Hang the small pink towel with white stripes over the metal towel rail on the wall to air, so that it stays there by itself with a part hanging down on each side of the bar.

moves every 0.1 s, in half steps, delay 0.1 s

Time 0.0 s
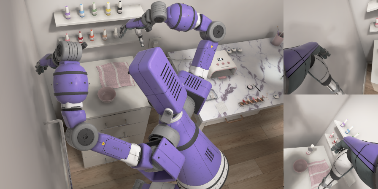C552 R510715500500600500411500546096t515488623i521606624m504606625r487607622e603691498 L434709431500600500588500453096t515512623i521394624m504394625r487393622e470705360

hold
R502514504t500506501i500494501m500494500r500494500 L502496489501502501500
R503534514t500511501i500489501m500488500r500488500 L509488470503504503500
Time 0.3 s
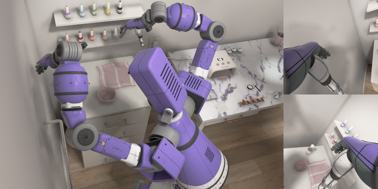C552 R510715500500600500411500546096t515488623i521605624m504606625r487606622e603691498 L434709431500600500588500453096t515512623i521394624m504394625r487393622e470705360

R506560525t500512501i500488501m500488500r500488500 L517478444507508504500
R508584535t500513500i500488500m500488500r500488500 L523470423509512505500
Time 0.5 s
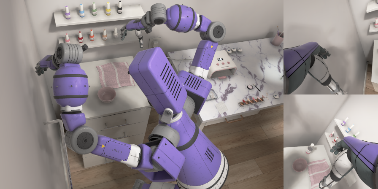C552 R511720502500600500411500546085t515496624i521596626m504598625r488598622e604692499 L435707427499600502587502452096t515512623i521394624m504394625r487393622e469706357

R510598539501502501500t500512500i500489500m500488500r500488500 L526466411510514507500
R510602542t500512500i500489500m500488500r500488500 L527464407510514507500
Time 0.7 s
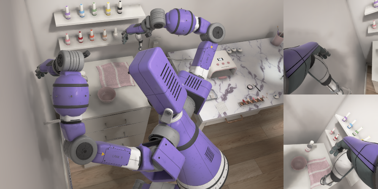C552 R512729505500600500411500546071t515504624i521589626m504591625r488591622e606697503 L437704418496600505585506448096t515512623i521394624m504394625r487393622e469707349

R511604544t500512500i500489500m500488500r500488500 L528466406510514507500
R510604542t500501500i500499500m500499500r500495500 L531468406509512508500
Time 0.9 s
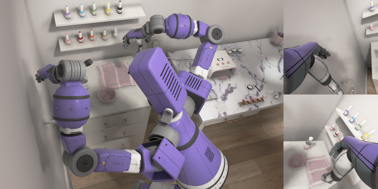C552 R513740510499600500412499547056t515511624i521582626m504583625r488583622e608704507 L440700408494599510582511444096t515512623i521394624m504394625r487393622e471708340

R510606539t501512499i500494499m500497499r500495500 L535474407507512510500
R510606539t500501500i500497500m500497500 L540480405506510511500
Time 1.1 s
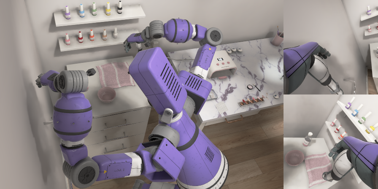C552 R514751514499600500412499547051t515514624i521580626m504580625r488578622e610712510 L443697399491599513579515441096t515512623i521394624m504394625r487393622e472710332

R510606536501502501500t500503500i500495500m500495500r500497500 L544490407505508513500
R508606535i500499500m500499500e509624525 L548496408503508514500
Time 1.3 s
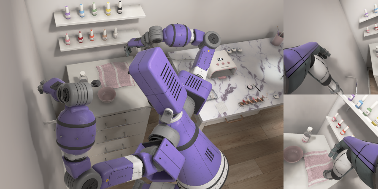C552 R515762518499600500412499547043t515519624i521576625m504578625r488576622e611720513 L447695389487598516576520438096t515512623i521394624m504394625r487393622e475713325

R507608528t501516497i500492498m500497499e501660520 L552502412502506516500
R506610525t500501500i500499500m500498500e496668504 L557508416501504517500
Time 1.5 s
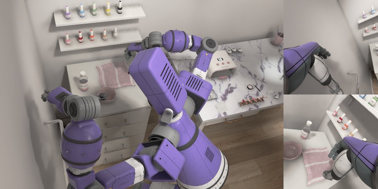C552 R515773522498600501412498548042t515519624i521575625m504577625r488575622e612733516 L452695380482597518573526437096t515512623i521394624m504394625r487393622e478716317

R505608518t500508499i500495500m500496500e500636489 L558516420498502517500e536540441
R505610513t499493501i500503501m500500501 L560520419496500519500e538544445
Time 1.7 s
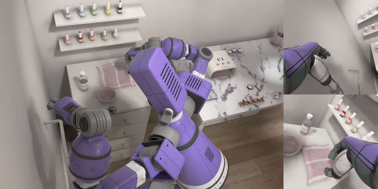C552 R516782524498600500412498548032t516526623i521571624m504575625r488575622e611751517 L457696373477596518571530436096t515512623i521394624m504394625r487393622e482720309

R503602508 L561522420496500519500e541546448
R503586506m500501500 L561522423498500517500e548544449
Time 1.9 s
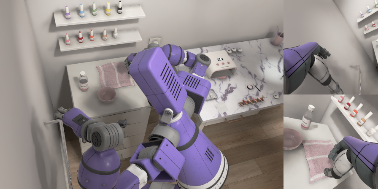C552 R516796525499600500412499548034t515523624i521572625m504574625r488575622e612762515 L464699363468593517568535436096t515512623i521394624m504394625r487393622e486725303

R502568504 L553522432496500516500e545544455
R500548503 L541516448498500511500
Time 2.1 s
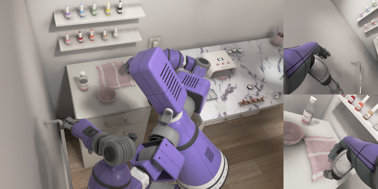C552 R517805526499600501412499548039t515520624i521574625m504574625r488575622e613767513 L470701354462591516566539436096t515512623i521394624m504394625r487393622e492730298

R499530501 L524510468499500507500
R500514500
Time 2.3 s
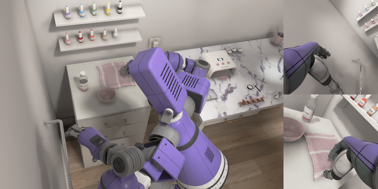C552 R516809526499600501412499548039t515520624i521574625m504574625r488575622e613770512 L474702350458589516564541435096t515512623i521394624m504394625r487393622e496734294

hold
hold
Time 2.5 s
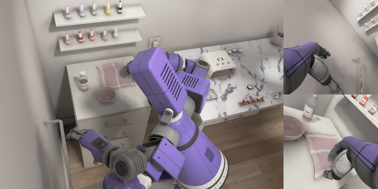C552 R517810526499600501412498548039t515520624i521574625m504574625r488575622e613771512 L475703349457589516564542435096t515512623i521394624m504394625r487393622e498735293

hold
R500512500
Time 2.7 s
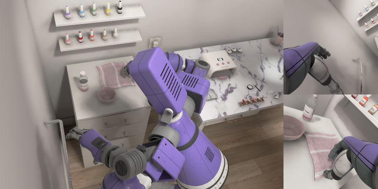C552 R516810526499600501412498548039t515520624i521574625m504574625r488575622e614771512 L475703349457589516564542435096t515512623i521394624m504394625r487393622e498735293

R500532500
R501548499 L500500500
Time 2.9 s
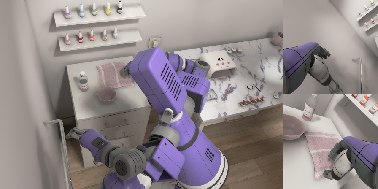C552 R516812526499600501412498548039t515520624i521574625m504574625r488575622e614771511 L475703349457589516564542435096t515512623i521394624m504394625r487393622e498735293

R500552497
R499546499
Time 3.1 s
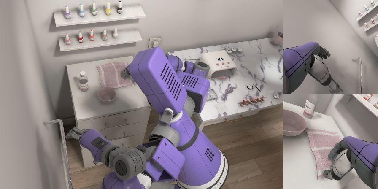C552 R517817526499600501412499548039t515520624i521574625m504574625r488575622e614773510 L475703349458589516564542435096t515512623i521394624m504394625r487393622e498735293

R500534500
R500524500
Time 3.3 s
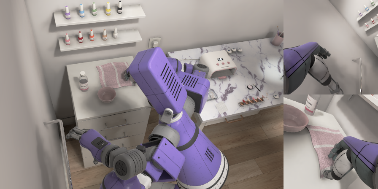C552 R516822526499600501412499548039t515520624i521574625m504574625r488575622e614775509 L475703349458589516564542435096t515512623i521394624m504394625r487393622e498735293

R500516500
R500510500
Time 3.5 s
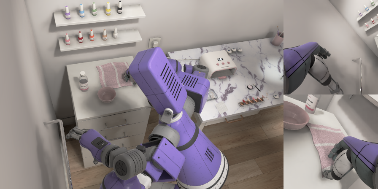C552 R517824526499600501412499548039t515520624i521574625m504574625r488575622e614777509 L475703349458589516564542435096t515512623i521394624m504394625r487393622e498735293

R500506500
R500506500
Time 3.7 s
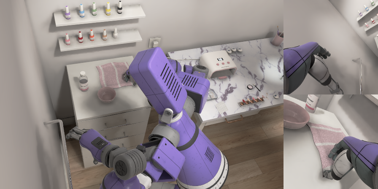C552 R516825526499600501412498548039t515520624i521574625m504574625r488575622e614777508 L475703349458589516564542435096t515512623i521394624m504394625r487393622e498735293

R500508500
R500508500
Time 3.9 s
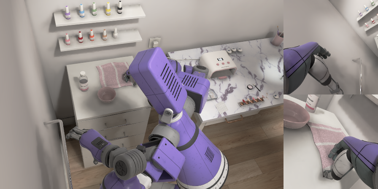C552 R516825526499600501412498548040t515519624i521574625m504574625r488575622e614777508 L475703349457589516564542435096t515512623i521394624m504394625r487393622e498735293

Ri500501500
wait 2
Rt501503500i500497500m500497500r500496500
Rt500505500i500496500m500496500r500495500
Ri500496500m500496500r500495500
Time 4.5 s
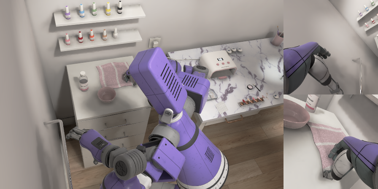C552 R516825526499600501412498548039t515519624i521573625m504574625r488574622e614778508 L475703349457589516564542435096t515512623i521394624m504394625r487393622e498735293

Ri500495500m500496500r500495500
Rt500504500m500496500r500495500
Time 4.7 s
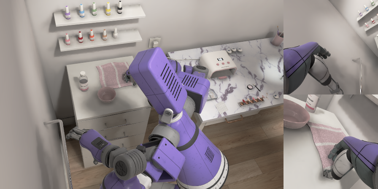C552 R516825526499600501412498548035t515521624i521571625m504571625r488571622e614778508 L475703349458589516564542435096t515512623i521394624m504394625r487393622e498735293

Ri500495500m500496500r500495500
Rt501504500i500495500m500496500r500495500
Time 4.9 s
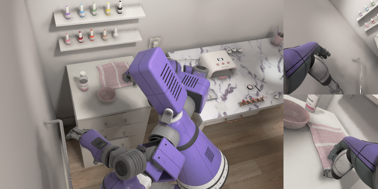C552 R516825526499600501412498548031t514523624i521568625m504569625r488567622e614778508 L475703349457589516564542435096t515512623i521394624m504394625r487393622e498735293

Rt501504500i500495500m500496500r500495500
Rt501505500i500495500m500496500r500495500
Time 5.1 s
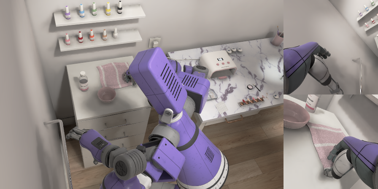C552 R516825526498600501412498548027t514524624i521566625m504566625r488564622e614778508 L475703349457589516564542435096t515512623i521394624m504394625r487393622e498735293

Rt500505500i500495500m500496501r500494500
Rt500505500i500495500m500496501r500494500
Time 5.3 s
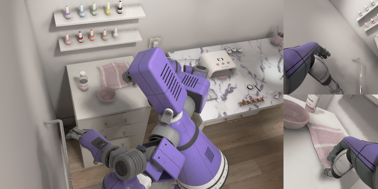C552 R516825526498600501412498548022t515526624i521563626m504564625r488561622e614778508 L475703349457589516564542435096t515512623i521394624m504394625r487393622e498735293

Rt500505500i500494500m500496500r500494500
Rt500505500i500494500m500495500r500494500
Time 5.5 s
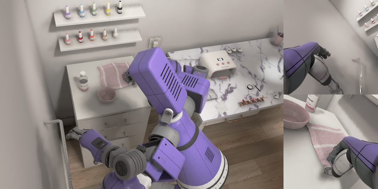C552 R516825526498600501412498548017t515529624i521560626m504561625r488557622e614778508 L475703349457589516564542435096t515512623i521394624m504394625r487393622e498735293

Rt500505500i500494500m500495500r500494500
R503510500t500505500i500493499m500495500r500494500
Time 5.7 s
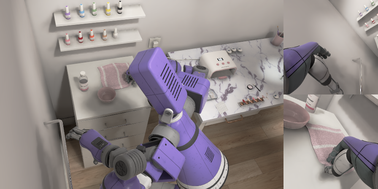C552 R516825526498600501412498548011t515532624i521557626m504558625r488554622e614778508 L475703349457589516564542435096t515512623i521394624m504394625r487393622e498735293

Rt500506500i500493499m500495500r500495499
R503508500t500507500i500493499m500495500
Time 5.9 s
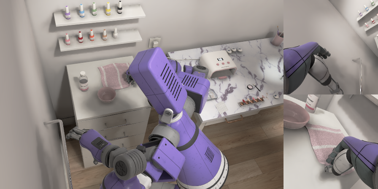C552 R516825526498600501412498548007t515533625i521554626m504556625r487550622e614778508 L475703349457589516564542435096t515512623i521394624m504394625r487393622e498735293

Rt500502499i500493498m500494500
Ri500496499m500494499
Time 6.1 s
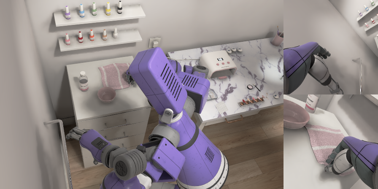C552 R516825526498600501412498548004t515534626i521553626m504554626r487548622e614777508 L475703349457589516564542435096t515512623i521394624m504394625r487393622e498735293

Rt501516496i499491497m500496498
Rt503533488i498484493m501493495
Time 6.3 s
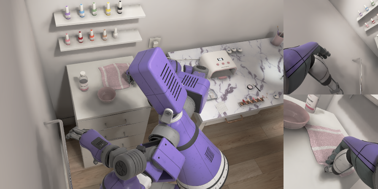C552 R516825526498600501412498548004t515532625i521550626m504551626r487547621e614777508 L475703349458589516564542435096t515512623i521394624m504394625r487393622e498735293

Rt505545478i497476488m501489493
Rt506546475i497474486
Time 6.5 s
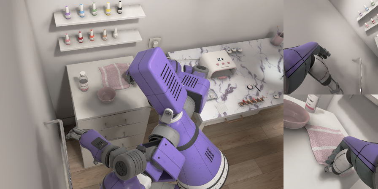C552 R516825526498600501412498548003t515533626i521550626m504551626r487547621e614777508 L475703349457589516564542435096t515512623i521394624m504394625r487393622e498735293

R500508500i498473486
hold
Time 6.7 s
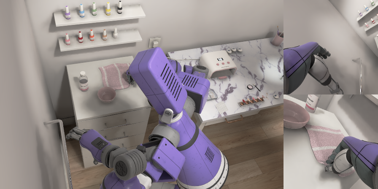C552 R516825526498600501412498548001t515535625i521551626m503552626r487547621e614777508 L475703349457589516564542435096t515512623i521394624m504394625r487393622e498735293

hold
R501508501499500501500
hold
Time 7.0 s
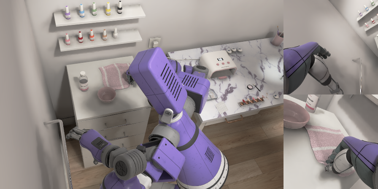C552 R516825526499600501412498548001t515535625i521551626m502552626r487547621e614777508 L475703349457589516564542435096t515512623i521394624m504394625r487393622e498735293

R500494500500502500500
R500476500
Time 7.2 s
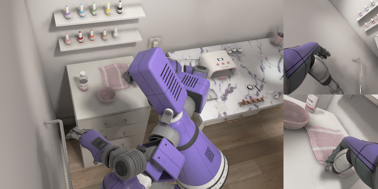C552 R516825526498600501412498548001t515535625i521551626m502552626r487547621e614777508 L475703349457589516564542435096t515512623i521394624m504394625r487393622e498735293

R500450500500506500500
R500420500499510499500m503487493
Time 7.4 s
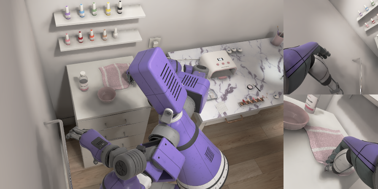C552 R516823526498600501413498549001t515535625i521551626m502552626r487547621e614776509 L474703349458589516564542435096t515512623i521394624m504394625r487393622e498735293

R500398500499514499500e489460523
R500390500500514500500e487454523 L500500500
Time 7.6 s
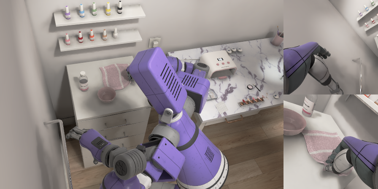C552 R516816526498600501414498552001t515535625i521551626m503552626r487547621e613773511 L475703349457589516564542435096t515512623i521394624m504394625r487393622e498735293

R499392499500514500500e484452523
R497392497500512500500
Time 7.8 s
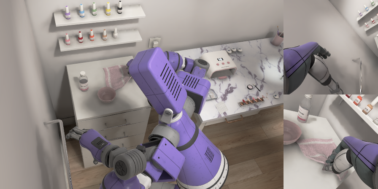C552 R516804526499600501417498556001t515535625i521551626m506553626r487547621e612768513 L475703349458589516564542435096t515512623i521394624m504394625r487393622e497735293

R493394493500510500500
R487396488499506501500e458474521
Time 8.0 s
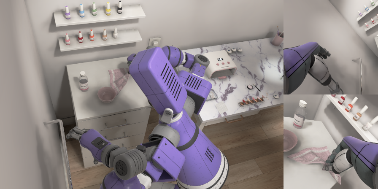C552 R516793525498600501420498560001t515535625i521551626m506553626r487547621e610762516 L475702349457589516564542435096t515512623i521394624m504394625r487393622e498735293

R480398481500502503500e431512518
R468402473502496504500e414524518
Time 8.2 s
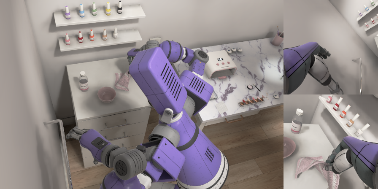C552 R515782524498600501422498562001t515535625i521551626m506553626r487547621e606758518 L475703349458589516564542435096t515512623i521394624m504394625r487393622e498735293

R459404464503492508500e403514516
R451414456503488508500e410492514
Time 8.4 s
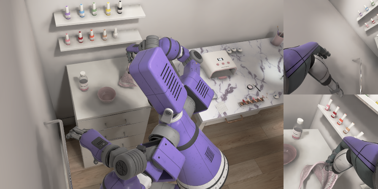C552 R512771522497600501421497561001t515536625i521551626m506553626r487547621e597761520 L475702349457589516564542435096t515512623i521394624m504394625r487393622e498735293

R445418448505484510500e420468512
R439428445506480511500e431460509
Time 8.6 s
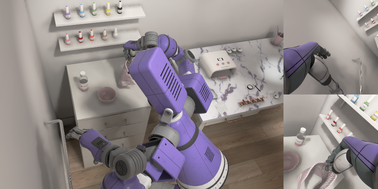C552 R507762517494600502419494558001t515536625i521551626m506553626r487547621e587760521 L475702349457589515564542435096t515512623i521394624m504394625r487393622e498735293

R436436440506476514500e426474502
R433442437505474515500e431472498
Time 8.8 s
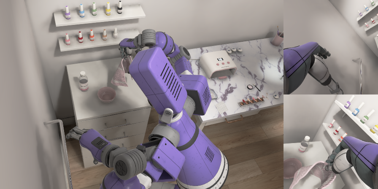C552 R501755512490599504415490552001t515536625i521551626m506553626r487547621e580756522 L475703349457589515564542435096t515512623i521394624m504394625r487393622e498735293

R432444436503474514500e428470492
R434444436505474513500e426474488
